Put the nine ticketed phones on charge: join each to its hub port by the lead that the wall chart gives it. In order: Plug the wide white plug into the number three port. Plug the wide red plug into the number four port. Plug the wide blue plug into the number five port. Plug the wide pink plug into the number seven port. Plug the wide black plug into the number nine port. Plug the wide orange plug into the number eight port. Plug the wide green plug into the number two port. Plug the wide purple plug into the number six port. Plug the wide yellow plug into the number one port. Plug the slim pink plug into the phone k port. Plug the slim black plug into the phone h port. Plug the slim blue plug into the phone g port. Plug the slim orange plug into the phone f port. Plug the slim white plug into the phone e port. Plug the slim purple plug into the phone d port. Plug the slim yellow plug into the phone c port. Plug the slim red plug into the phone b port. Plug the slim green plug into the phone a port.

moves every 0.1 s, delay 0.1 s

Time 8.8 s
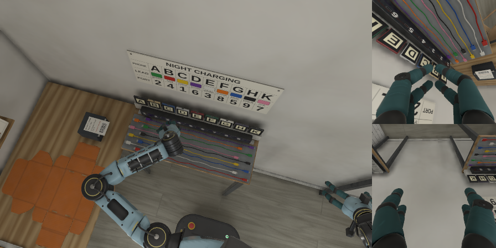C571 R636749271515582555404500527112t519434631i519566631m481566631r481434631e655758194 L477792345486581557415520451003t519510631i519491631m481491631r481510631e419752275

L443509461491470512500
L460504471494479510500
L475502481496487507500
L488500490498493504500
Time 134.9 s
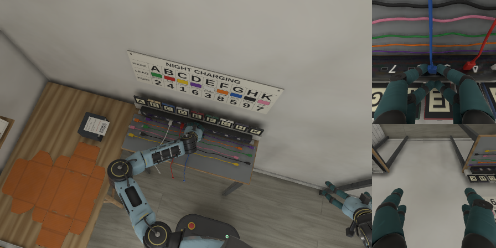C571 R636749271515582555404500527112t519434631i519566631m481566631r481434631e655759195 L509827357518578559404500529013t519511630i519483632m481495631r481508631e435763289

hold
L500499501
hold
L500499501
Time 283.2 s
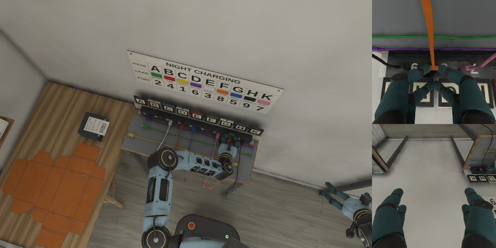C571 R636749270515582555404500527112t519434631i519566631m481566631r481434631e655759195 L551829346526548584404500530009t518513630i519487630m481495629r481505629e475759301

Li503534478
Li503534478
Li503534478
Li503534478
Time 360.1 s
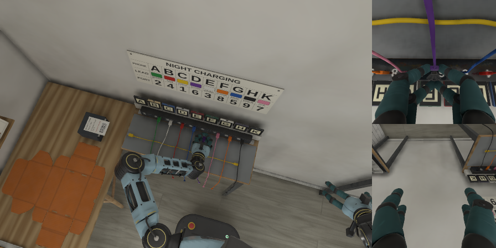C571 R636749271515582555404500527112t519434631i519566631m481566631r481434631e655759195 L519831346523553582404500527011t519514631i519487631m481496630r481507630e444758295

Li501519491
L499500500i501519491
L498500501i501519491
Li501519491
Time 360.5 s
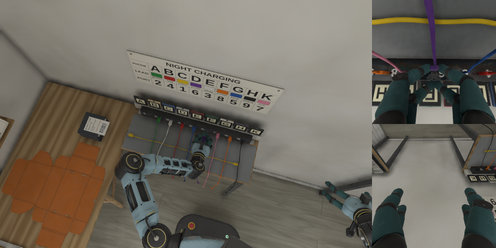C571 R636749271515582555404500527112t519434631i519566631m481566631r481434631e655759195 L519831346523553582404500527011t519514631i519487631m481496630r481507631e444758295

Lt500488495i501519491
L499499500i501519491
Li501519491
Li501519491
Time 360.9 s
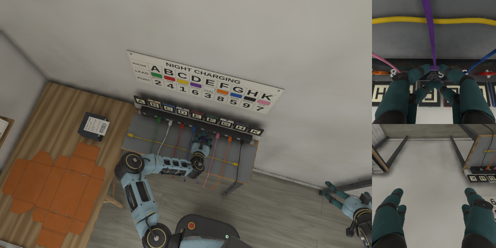C571 R636749271515582555404500527112t519434631i519566631m481566631r481434631e655759195 L519831347523553582404500527010t519514631i519487631m481496630r481507631e444759295

Lt500489496i501519491
Li501519491
Li501519491
Li501519491
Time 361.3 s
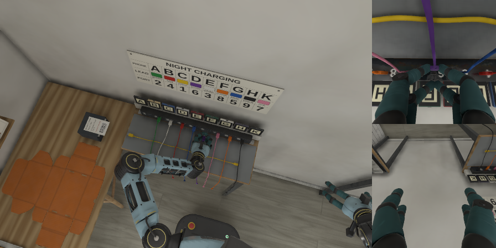C571 R636749271515582555404500527112t519434631i519566631m481566631r481434631e655759195 L519831347523553582404500527010t519514631i519487631m481496630r481507631e444758295

Li501519491
Li501519491
Li502519491
Li502519491
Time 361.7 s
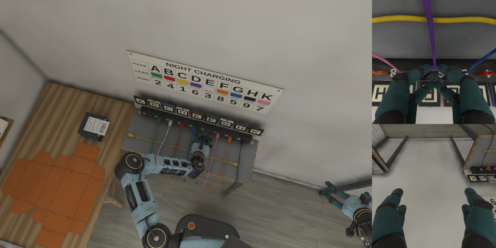C571 R636749271515582555404500527112t519434631i519566631m481566631r481434631e655759195 L519831347523553582404500527011t519514631i519487631m481496630r481507631e444758295

Li502519491
Li502519491
Li502519491
Li502519491
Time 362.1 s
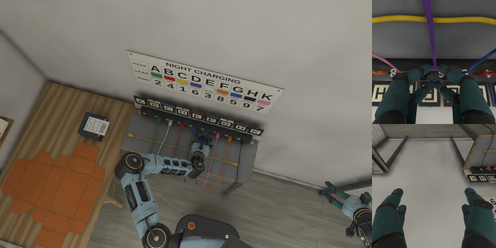C571 R636749271515582555404500527112t519434631i519566631m481566631r481434631e655759195 L519831347523553582404500527011t519514631i519487631m481496630r481507631e444758295

Li502519491
Li502519491
Li502519491
Li502519491
Li502519491
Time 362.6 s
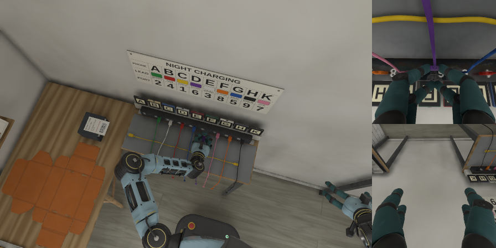C571 R636749271515582555404500527112t519434631i519566631m481566631r481434631e655759195 L519831347523553582404500527011t519514631i519487631m481496630r481507631e444758295

Li502519491
Li502519491
L500499500i502519491
L501498503i502519491
L502496506i502519491
L503494509499499501500i502519491
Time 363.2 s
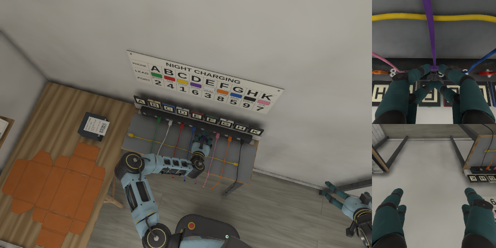C571 R636749271515582555404500527112t519434631i519566631m481566631r481434631e655759195 L519831347523553582404500527011t519514631i519487631m481496630r481507631e444758295

L504494510i502519491
L504495510i502519491
L503497508i502519491
L502498507t500488495i502519491
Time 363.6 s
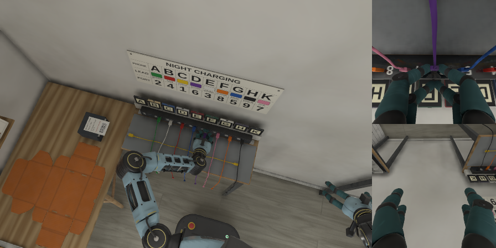C571 R636749271515582555404500527112t519434631i519566631m481566631r481434631e655759195 L521830351522554581404499527011t519514631i519487631m481496630r481507631e445757296

L501499505i502519491
L500499504i502519491
Li502519491
Li502519491
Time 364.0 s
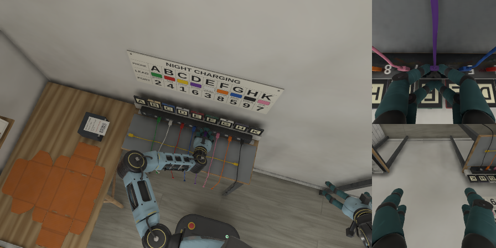C571 R636749271515582555404500527112t519434631i519566631m481566631r481434631e655759195 L521829352522554581404499527010t519514631i519487631m481496630r481507631e446757296

Lt500486494i502522489m500519489r500480489
Lt500484493i502526486m500523486r500477486
Lt500481491i502529483m500526482r500474483
L500500501t500479490i502532481m500529480r500471481
L500500502t500477488i502535477m500531476r500468477
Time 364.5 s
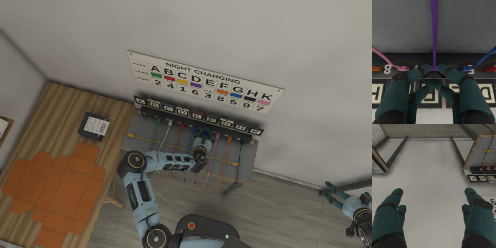C571 R636749271515582555404500527112t519434631i519566631m481566631r481434631e655759195 L521829352522554581404499527010t519513631i519488631m481496630r481506630e446757296

L500500504t500476487i502536476m500533475r500467476
L501500506i502536476
L501500507i502536476
L501499507t499477488i502536475m500532475
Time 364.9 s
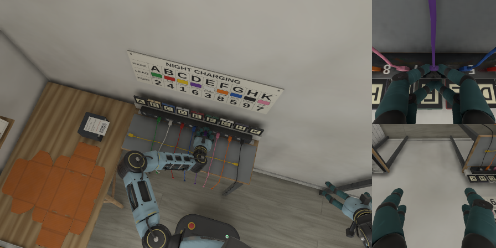C571 R636749270515582555404500527112t519434631i519566631m481566631r481434631e655759195 L521829353522554581404499527009t519513630i519487631m481497630r481506630e447757296

L501499507i502536475
L501499507i502536475
L502500508t500477488i502536476
L502500508i502536476
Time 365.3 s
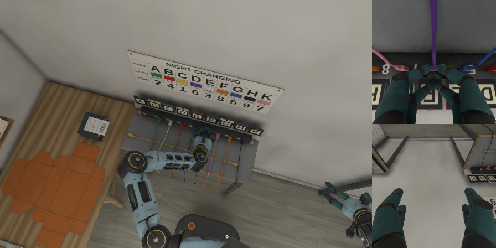C571 R636749270515582555404500527112t519434631i519566631m481566631r481434631e655759195 L522829354522555581404499527009t518513630i519488631m481497630r481506630e447757296

L502500509i502536476
L502500508i502536476
L501499507i502535476e504497502
Li502535476
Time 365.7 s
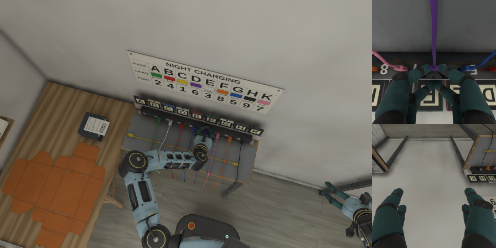C571 R636749270516582555404500527112t519434631i519566631m481566631r481434631e655759195 L522829355522555581404499527009t519513630i519488631m481497630r481506630e448757297

Li502535476
Li502535476
Li502535476
Li502535476
Li502535476
Li502535476
L501500505i502535476
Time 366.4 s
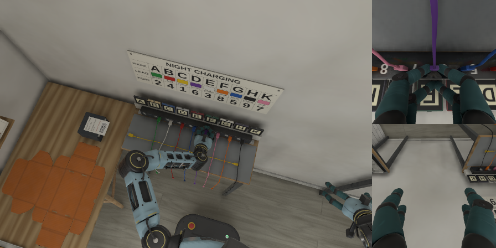C571 R636749270516582555404500527112t519434631i519566631m481566631r481434631e655759195 L522829355522555581404499527009t519513630i519488630m481497630r481506630e448756297

L500500503i502535476
L500500501i502535476
L499499500i502535476
L499499499i502535476
Lt499478489i502534478m500531477r500469478
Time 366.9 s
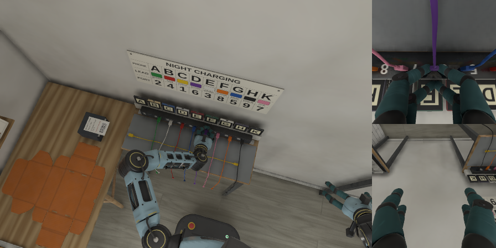C571 R636749271515582555404500527112t519434631i519566631m481566631r481434631e655759195 L522829354522555581404499527009t519513630i519488630m481497630r481506630e448756297

Lt500489496i501518492m500516491r500484492
Lt500501500i500499500m500499500r500501500
Lt500502500i500498500m500498500r500502500
Lt500504500i500496500m500496500r500504500
Lt500508500i500492500m500486500r500511500
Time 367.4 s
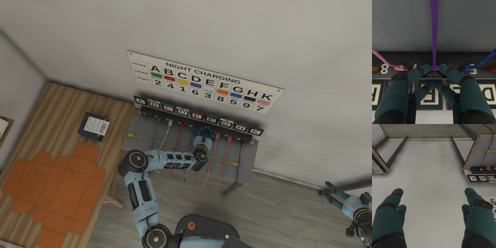C571 R636749271515582555404500527112t519434631i519566631m481566631r481434631e655759195 L522829354522554581404499527013t519515631i519486631m481495631r481508631e448757297

Lt500509500i500491500m500486500
Lt500504500i500496500r500509500
Lt500499500
Lm500497500
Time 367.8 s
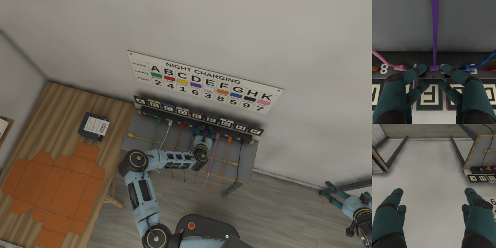C571 R636749271515582555404500527112t519434631i519566631m481566631r481434631e655759195 L522829355522554581404499527028t518523631i519479631m481484631r481517631e448757297

hold
hold
Lr500501500
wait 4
L499497497
L497492493
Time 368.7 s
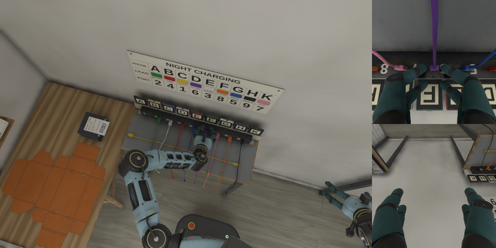C571 R636749271515582555404500527112t519434631i519566631m481566631r481434631e655759195 L522829355522554581404499527025t518521631i519479631m481479631r481521631e448757297

L494485487500499500500
L490479482499498500500
L481474479497494500500
L472472477495491500500t500496500i500505500m500505500r500496500
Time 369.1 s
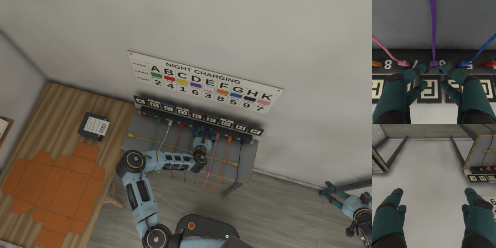C571 R636749271515582555404500527112t519434631i519566631m481566631r481434631e655759195 L521827352522554581403499526025t518521631i519479631m481479631r481521631e445755296

L462474478492486501500
L456477480490483501500t500496500e474484485
Re500498498 L454482486490480500500t500496500i500505500m500505500r500496500e478486484
L454488491492477499500t500496500i500505500m500505500r500496500
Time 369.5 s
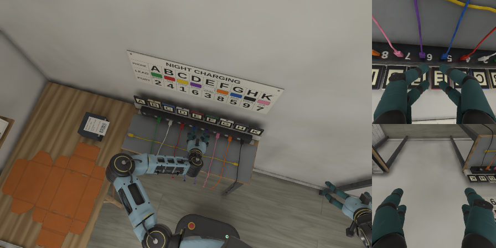C571 R636749271515582555404500527112t519434631i519566631m481566631r481434631e655759195 L510818345511560579401501514018t518517631i519483631m481484631r481517631e436750291

L456494496493476498500t500496500r500496500
L457497500494475497500t500496500i500505500m500504500r500496500
L458499503495475497500t500496500m500503500r500496500
L459500504495475497500t500499500i500501500m500501500r500499500
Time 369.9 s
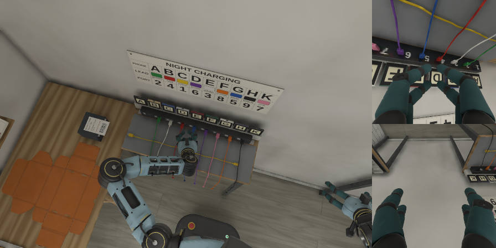C571 R636749271515582555404500527112t519434631i519566631m481566631r481434631e655759195 L496815343494567574401503489008t518512631i519488631m481488631r481513631e430748287

L459501504495475497500t500494498i500509496m500510496r500491497
L460501504495475497500t500499500i500501500m500501500r500498500
L459501504495475497500t500496498i500507497m500507497r500493497e495497495
L459500504495475497500t500492496i500512494m500512494r500488494
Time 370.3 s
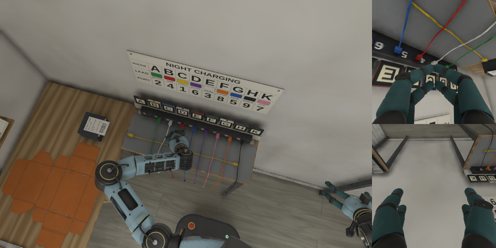C571 R636749271515582555404500527112t519434631i519566631m481566631r481434631e655759195 L483815344477571566407505463000t518508630i519493629m481494629r481508630e427749284

L459500504495475497500t500501501i500497501m500497501r500501501
L460500504495475497500i500496502m500496502
L460500504495476497500
L460500504495476497500
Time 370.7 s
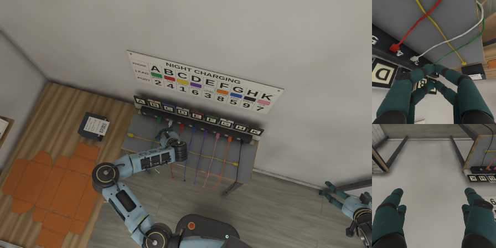C571 R636749271515582555404500527112t519434631i519566631m481566631r481434631e655759195 L469816345463576554421505439000t518508630i519493630m481492630r481508630e425748283

L459500504495476497500
L459501504495475497500
L459501504496475497500
L459502505496476497500
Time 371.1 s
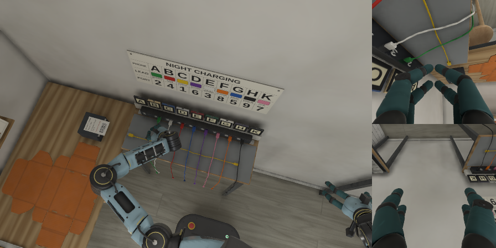C571 R636749271515582555404500527112t519434631i519566631m481566631r481434631e655759195 L456816347454580538440504420002t518509631i519491631m481491631r481509631e424748281

L457506506496479498500
L456511507496482498500e500502501
L455519508497487499500e499503500
L457525508499492499500e500504500
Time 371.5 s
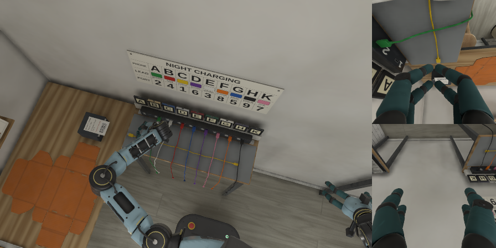C571 R636749271515582555404500527112t519434631i519566631m481566631r481434631e655759195 L443818349449583522461501408002t518509631i519491631m481491631r481509631e424749281

L464524508500496500500
L473520506
L484512503
L492506501
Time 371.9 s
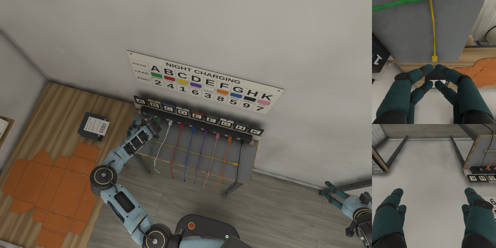C571 R636749271516582555404500527112t519434631i519566631m481566631r481434631e655759195 L431826351448584517469500405002t518509631i519491631m481491631r481509631e424750281

hold
hold
hold
hold
hold
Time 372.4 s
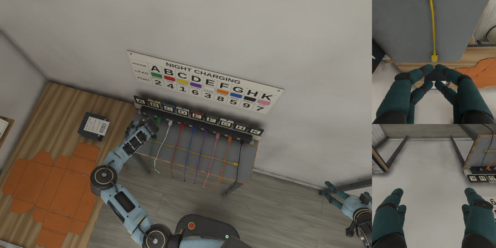C571 R636749271515582555404500527112t519434631i519566631m481566631r481434631e655759195 L429827352448583517468500405002t518509631i519491631m481491631r481509631e424751281

hold
L501499498
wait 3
L500504499
L500510499500499499500
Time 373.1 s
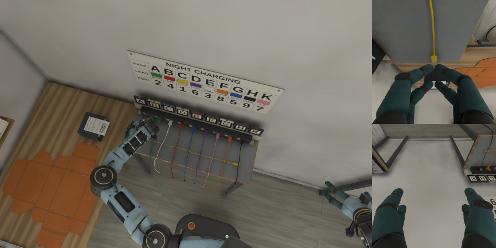C571 R636749271516582555404500527112t519434631i519566631m481566631r481434631e655759195 L429827352448583517468500405002t518509631i519491631m481491631r481509631e423751281

L500517499500498499500
L499522499
L499522499
L498519499
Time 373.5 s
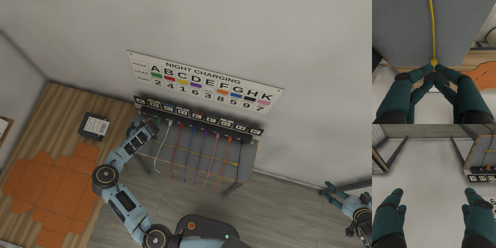C571 R636749271516582555404500527112t519434631i519566631m481566631r481434631e655759195 L429832352448584516470500405002t518509631i519491631m481491631r481509631e425752282

L494513501501499500500
L488507503
L480503505501499501500
L474501506501498502500
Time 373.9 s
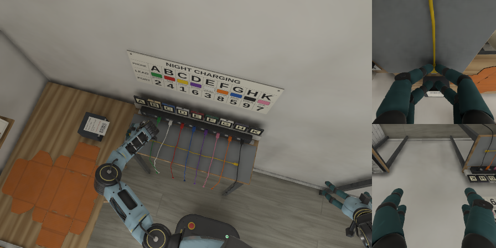C571 R636749271516582555404500527112t519434631i519566631m481566631r481434631e655759195 L427837352448584516471500404002t518509631i519491631m481491631r481509631e426754283

L472501507
L473500507501499502500
L480500505
L486500502
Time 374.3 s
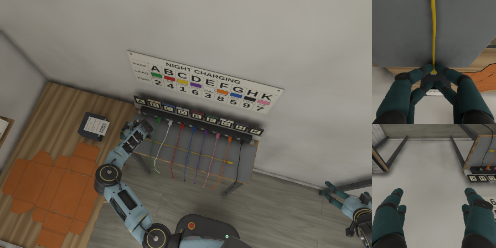C571 R636749271515582555404500527112t519434631i519566631m481566631r481434631e655759195 L419837355446583516472500404002t518509631i519491631m481491631r481509631e426755283

L493500501500500501500
L497499500t500506500i500494500m500494500r500506500
Lt500512500i500488500m500488500r500512500
Lr500512500
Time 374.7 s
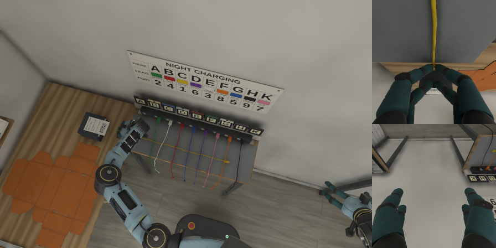C571 R636749271516582555404500527112t519434631i519566631m481566631r481434631e655759195 L416838356445582516472500404004t518510631i519490631m481490631r481510631e426755283

hold
Lt500503500i500496500
hold
hold
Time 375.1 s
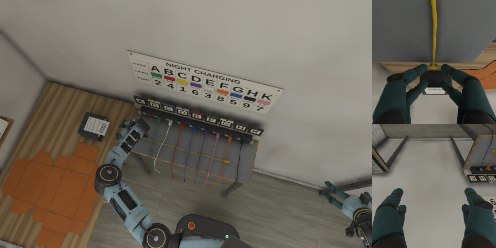C571 R636749271516582555404500527112t519434631i519566631m481566631r481434631e655759195 L416837356445582516472500404026t518521631i519479631m481479631r481521631e426755283

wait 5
L499501499501499502500
L498502500502499505500
L497504500502499508500
L496504501503499510500
